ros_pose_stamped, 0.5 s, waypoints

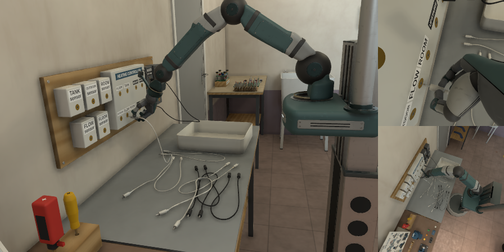R 757 22 244, 63 53 -56, -2 -71 -70, 1, tips 18 34 106, 19 56 108, 7 45 63. Base. Camera 173 1135 566, 28 -92 -28, -96 -28 -5
pose: {position: {x: 0.7569, y: 0.0221, z: 0.2444}, orientation: {x: -0.872, y: 0.138, z: -0.307, w: 0.355}}
gripper: {position: 0.0007}
thumb: {thumb_x: 0.0179, thumb_y: 0.0343, thumb_z: 0.1062}
index: {index_x: 0.0186, index_y: 0.0555, index_z: 0.1079}
middle: {middle_x: 0.0066, middle_y: 0.0445, middle_z: 0.0630}
base: {forward: 0.0000, left: 0.0000, turn_left: 0.000}

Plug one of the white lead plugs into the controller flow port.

pose: {position: {x: 0.7654, y: 0.0195, z: 0.2510}, orientation: {x: -0.867, y: 0.145, z: -0.317, w: 0.357}}
gripper: {position: 0.0000}
thumb: {thumb_x: 0.0187, thumb_y: 0.0413, thumb_z: 0.1030}
index: {index_x: 0.0199, index_y: 0.0489, index_z: 0.1045}
middle: {middle_x: 0.0066, middle_y: 0.0446, middle_z: 0.0630}
